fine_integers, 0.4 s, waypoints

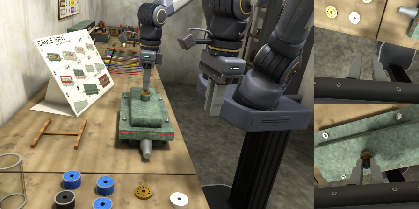R 473 112 160, 1 0 -100, -29 -96 0, 14. L 392 436 217, 0 0 -100, 0 -100 0, 18. Base. Camera 655 908 427, -25 -89 -38, -97 24 9
47311,11178,16028,-31069,4553,-84,1370,39207,43564,21702,31401,-13,-35,1823,0,0,0

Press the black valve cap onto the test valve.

47286,11187,16334,-31101,4419,-68,2869,39168,43556,21679,31412,-13,-34,1823,-5,-12,-2
